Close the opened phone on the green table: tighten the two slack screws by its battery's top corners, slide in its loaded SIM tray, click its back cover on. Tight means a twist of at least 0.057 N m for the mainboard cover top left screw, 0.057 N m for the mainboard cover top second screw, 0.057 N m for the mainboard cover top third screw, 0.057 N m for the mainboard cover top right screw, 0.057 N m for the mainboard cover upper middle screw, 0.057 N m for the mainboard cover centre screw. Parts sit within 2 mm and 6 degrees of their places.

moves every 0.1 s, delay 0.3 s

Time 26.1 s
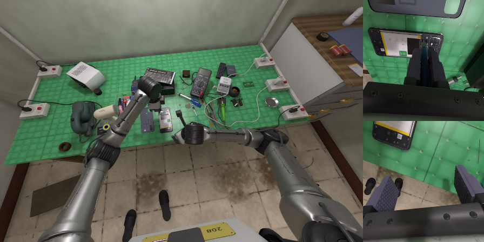C566 R500656300474591534579500561094e592627280 L467649332500600501493499600013e422625267

L500496500e495493503
Le496493503
L501499500499499500500
L501500500e497494503
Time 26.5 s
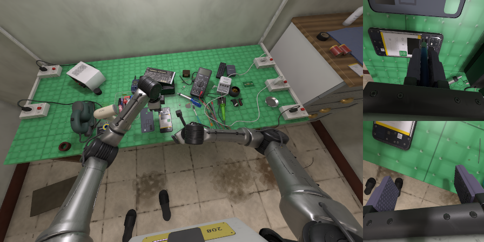C566 R500656299474591534579500561094e592627280 L467649332500600501493499600013e420623268

L501502500e495494503
L499502500
L499502500
L500502499
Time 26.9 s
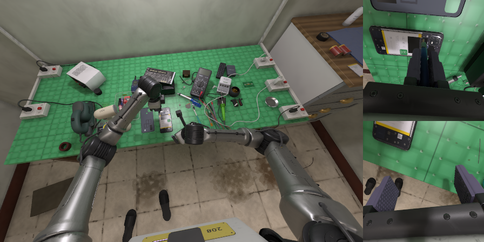C566 R500657300474591534579500561094e592627280 L467648332500600500493500600013e419621269

hold
L501503499
hold
hold
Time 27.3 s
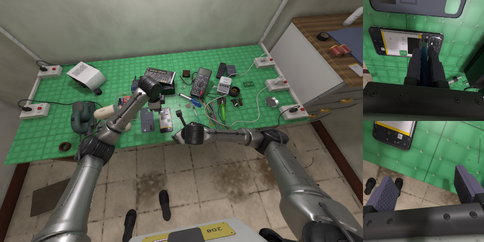C566 R500656300474591534579500561094e592627280 L467649332500600500493500600013e418620269

hold
L500502499500525500500
L500502499500549500500
L500502500500557500500
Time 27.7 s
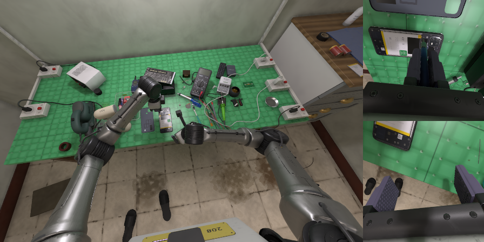C566 R500656300474590534579500561094e593627280 L467649332500600500492500600013e418620269

L500502500500558500500e490485505
L500502499500559500500
L500502499500559500500
L500502499500559500500
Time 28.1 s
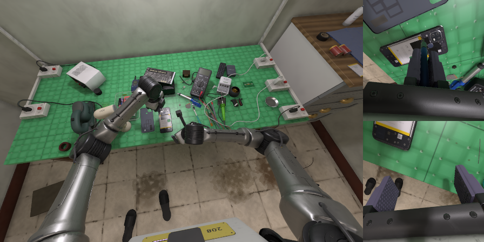C566 R500656300474591534579500561094e593627280 L467649332500600500548500588013e415617270

L500502499500558500500
L500502499500558500500e494486505
L500502500500559500500
L500502500500559501500
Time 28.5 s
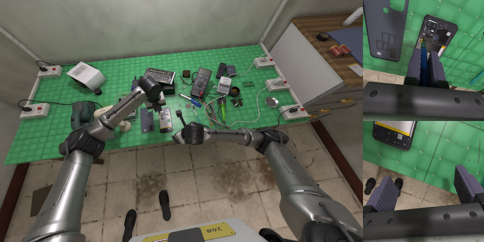C566 R500656300474590534579500561094e592627280 L467649332500600500598500518013e411611272

L501502499500558501500
L500502499500558500500
L500502499499559500500
L500502499500559500500
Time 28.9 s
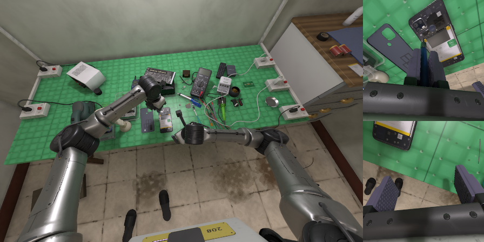C566 R500656300474591534579500561094e593627280 L467649332500600500577500436013e409605274

L500502499500558500500e497489503
L500502499500558500500
L500502499500558500500
L500502499500558500500
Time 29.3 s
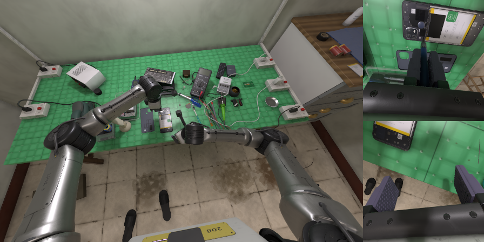C566 R500656300474590534579500561094e592627280 L467649332500600500499500400013e408601275

L500502499500559501500
L500502499500559501500
L500502499500554500500e499492502
L500502499500533500500
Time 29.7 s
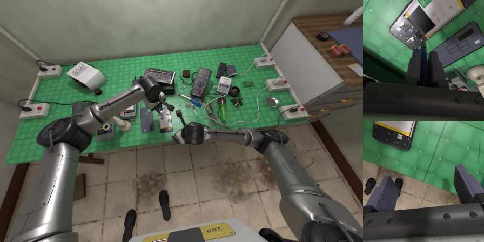C566 R500656300474591534579500561094e592627280 L467649332500600500422500437013e407597276

L500502499500512500500
hold
hold
hold
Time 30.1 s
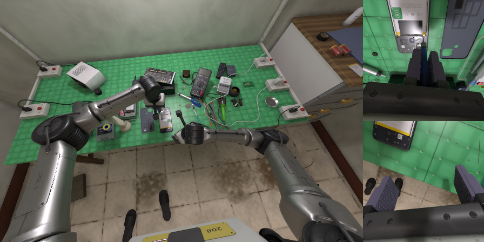C566 R500656300474590534579500561094e592627280 L467649332500600500400500504013e407594277

L500502500499500500504
hold
L500502499500496500500
L500502499500475500500
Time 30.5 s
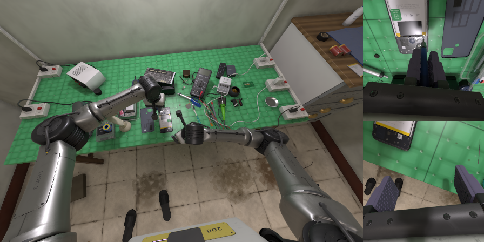C566 R500656300474591534579500561094e592627280 L467649332500600501400500506013e407594277

L500502499500453500500
L500502499500443501500
L500502499500441500500e501507498
L500502499500440500500
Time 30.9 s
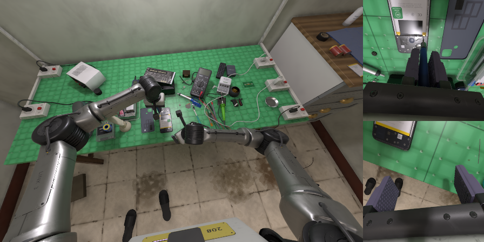C566 R500656300474591534579500561094e592627280 L467649332500600500400500491017e407594277

L500502499500440500500
L501502499500441500500
L501502500500441500500
L500502500499440500500e502508498
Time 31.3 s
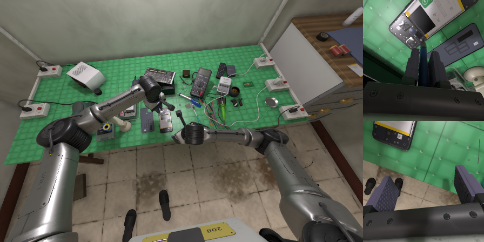C566 R500657300474591534579500561094e592627280 L467649332500600500442500419017e407598276

L500502499499441500500
L500502499500441500500
L500502499500441500500
L500502499500441500500
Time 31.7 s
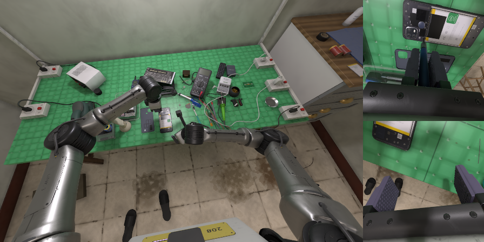C566 R500656300474591534579500561094e592627280 L467649332500600500526500403017e408602275

L501502500500440500500
L501502499500440500500e505511497
L500502499500441500500
L499502500500441500500
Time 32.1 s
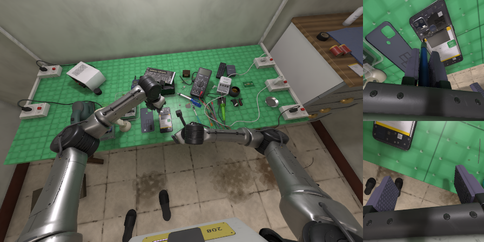C566 R500656300474591534579500561094e592627280 L467649332500600500591500458017e409607273

L500502499499441500500
L501502499499441500500
L501502500500440500500e508513495
L500502500500440500500
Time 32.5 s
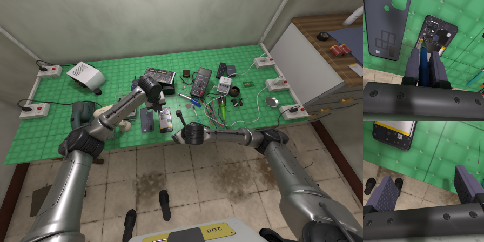C566 R500656300474591534579500561094e592627280 L467649332500600500590500544017e412612272

L500502499500445500497
L500502499500465500500
hold
L500502499500497501500
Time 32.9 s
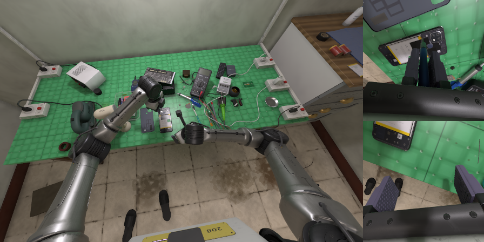C566 R500656300474591534579500561094e592627280 L467649332500600500524500597017e416617270

L500502499
L500502499500499500497
hold
hold
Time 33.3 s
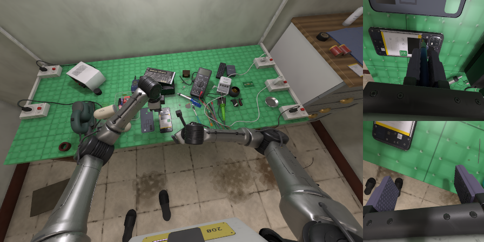C566 R500656300474591534579500561094e592627280 L467649332500600500493500600014e417620269

L500502500500504500500
L501502500500524500500
L501502500500546500500
L500502500500556500500e490485506
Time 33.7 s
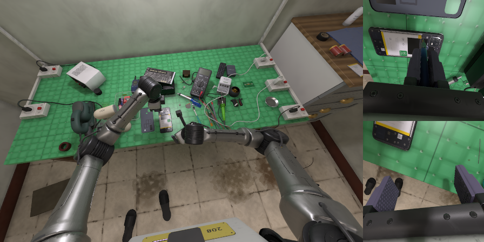C566 R500656300474591534579500561094e592627280 L467649332500600500494500600013e417620269

L500502500500558500500
L500502500500558500500
L500502500500558500500
L500502499500558500500
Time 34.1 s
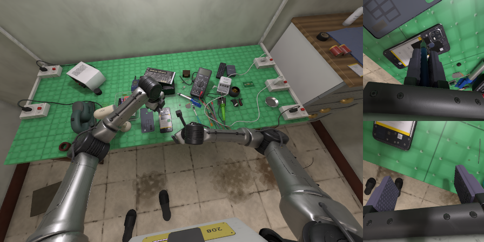C566 R500656300474591534579500561094e592627280 L467649332500600500558500582013e414616271

L500502499500559500500e493486504
L501502499500559500500
L500502499500558500500
L501502499500558500500
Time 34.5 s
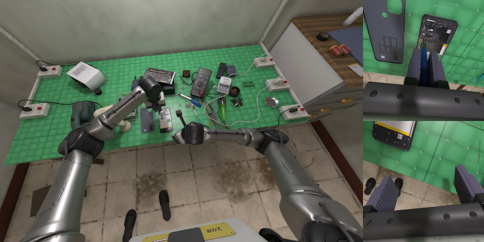C566 R500656300474590534579500561094e592627280 L467649332500600500600500508013e411610272

L501502499499558500500
L501502499499558500500
L500502499500558500500e497488504
L500502499500558500500
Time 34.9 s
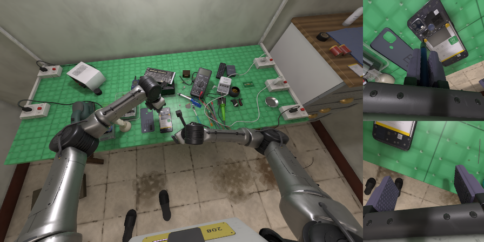C566 R500657300474591534579500561094e593627280 L467649332500600500569500428013e409605274

L500502499500559500500
L500502499500559500500
L500502499500558500500
L500502499500558500500
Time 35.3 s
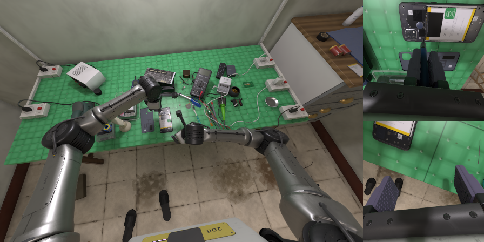C566 R500657300474591534579500561094e593627280 L467649332500600500488500401013e408600275

L500502499500558500500
L500502499500558501500e499490503
L500502499500554501500
L500502499499534500500
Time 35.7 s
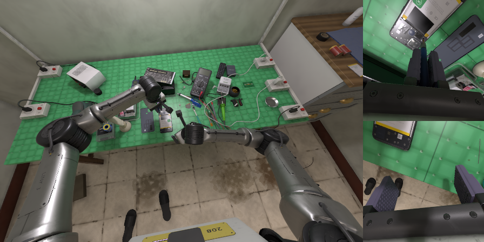C566 R500657300474591534579500561094e592627280 L467649332500600500416500446013e407597276

L500502499499512500500
hold
hold
L500502499500499500504
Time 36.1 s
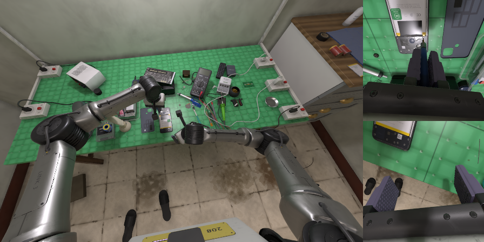C566 R500656300474591534579500561094e592627280 L467649332500600500400500506013e407593277

hold
L500502499500486500500
L500502499500463500500
L500502499500447500500
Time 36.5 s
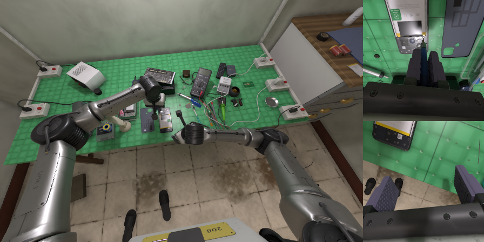C566 R500656300474591534579500561094e592627280 L467649332500600500400500507013e407593277

L500502499499441500500
L500502499499440500500e501507498
L500502500500441500500
L500502500500441500500
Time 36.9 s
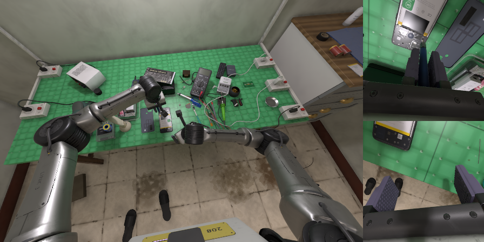C566 R500656300474591534579500561094e592627280 L467649332500600500412500452017e407595277

L500502499500440500500
L500502499500440500500
L501502499499441500500e503509498
L500502499499441500500
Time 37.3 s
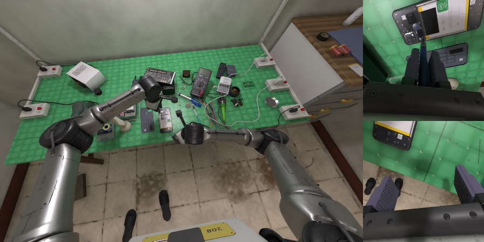C566 R500656300474591534579500561094e592627280 L467649332501600500482500402017e407599276

L500502499500440500500
L500502499500440500500
L501502499500440500500
L501502500500440500500e505511497
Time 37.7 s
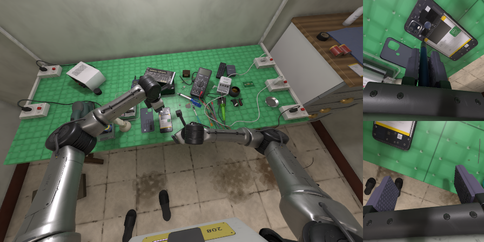C566 R500656300474591534579500561094e592627280 L467649332500600500564500423017e408603275

L501502500499441500500
L500502500499441500500
L500502499500440500500
L500502499500440500500
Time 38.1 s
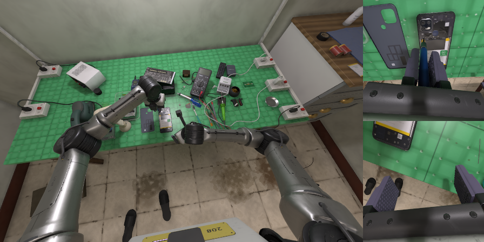C566 R500656300474591534579500561094e592627280 L467649332500600500600500501017e410608273

L500502499500441500500e508513495
L500502499500441500500
L500502499500440500500
L500502499500453500494
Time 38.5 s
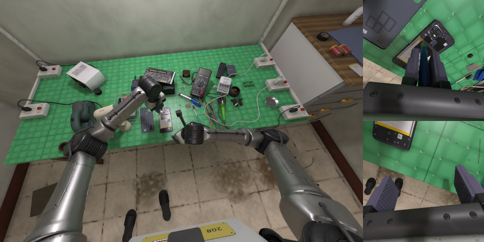C566 R500656300474591534579500561094e592627280 L467649332500600500563500578017e413614271

L500502499500477500500
L500502500
hold
L500502500499499501496
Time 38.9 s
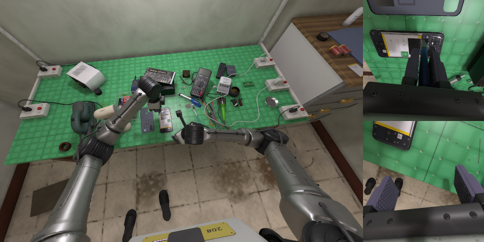C566 R500657300474591534579500561094e592627280 L467649332500600501495500600017e417620269

hold
L500502499500499500496
L500502499500499500504
L500502499500512500500e495495502
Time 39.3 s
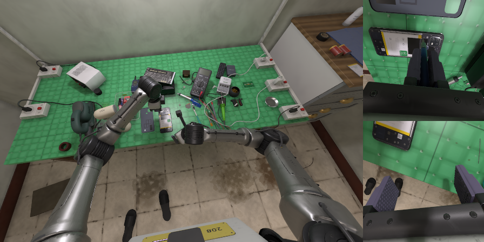C566 R500657300474591534579500561094e592627280 L467649332500600500493500600013e417620269

L500502500500536500500
L500502500500552500500
L500502499500557500500
L500503499500558500500
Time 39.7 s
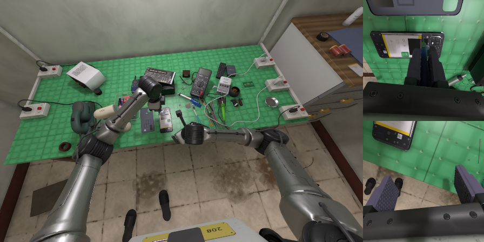C566 R500656300474591534579500561094e592627280 L467649332500600500509500600013e417619269

L500504498500558500500e491486504
L500505498500558500500
L500506497499558500500
L500507497499558500500
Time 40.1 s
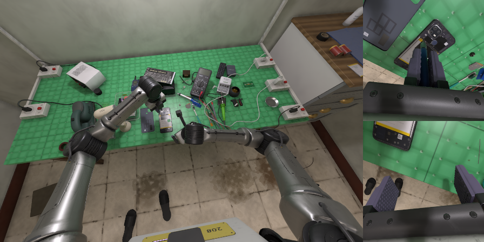C566 R500656300474590534579500561094e593627280 L467649332500600500581500558013e413614271

L500507496499558500500
L501508496499558500500
L501508496499558501500
L501508496499559501500e497489504
